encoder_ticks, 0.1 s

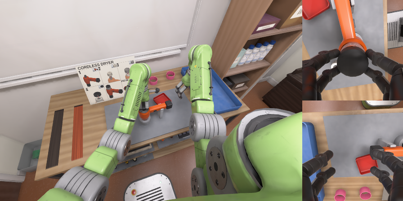R joints 22 -9 96 25 120 148 8, 489 -360 257, 0 0 -100, 0 100 0, 69, tips 18 -43 147, 18 42 147, -18 42 147, -18 -43 147. L joints -35 31 21 67 105 165 128, 514 -103 204, -1 0 -100, -98 20 0, 45, tips 20 30 147, 18 -31 146, -18 -30 146, -18 30 146. Torso joints 798. Base. Head -17 53. Camera 104 -23 816, 57 -18 -80, -30 -95 0
2295,1941,3145,2338,3415,3728,2144,69,18,-43,147,18,42,147,-18,42,147,-18,-43,147,1654,2400,2282,2809,3241,3929,3504,45,20,30,147,18,-31,146,-18,-30,146,-18,30,146,798,0,0,2048,1852,2656

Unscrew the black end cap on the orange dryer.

2295,1941,3146,2338,3415,3728,2144,70,18,-43,147,18,43,146,-18,43,146,-18,-43,146,1652,2391,2291,2810,3248,3919,3468,46,20,31,147,18,-32,146,-18,-31,146,-18,30,146,798,0,0,2048,1852,2656
